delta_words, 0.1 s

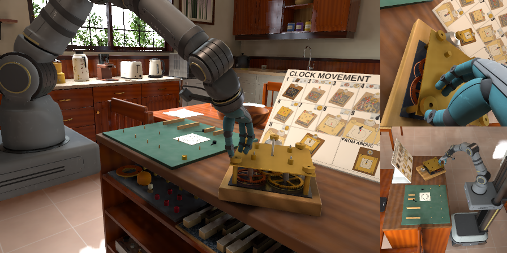R 108 210 584, 2 100 -9, 71 5 70, 31, tips 12 17 104, 20 61 105, 6 61 105. Base. Camera 323, 0 26 97, 100 -1 0

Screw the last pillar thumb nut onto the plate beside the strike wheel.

R left 1 down 2 near 2 tipaway 1 ccw 35 open 1t500500500i500500500m500500500 B500500500
